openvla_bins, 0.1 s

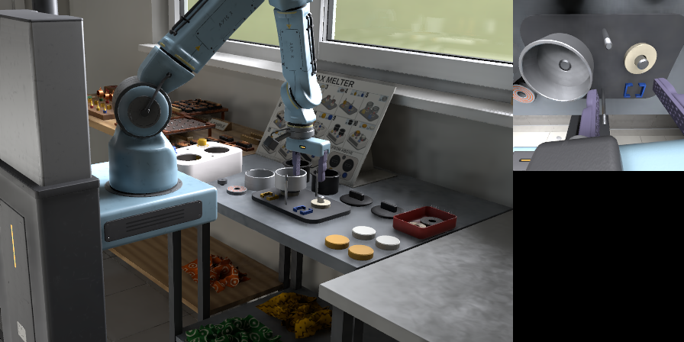R 104 -1 1597, -2 95 30, 78 20 -60, 62. Base. Camera 556, 2 -96 -29

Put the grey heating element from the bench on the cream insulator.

114 125 137 128 133 129 221 128 128 128
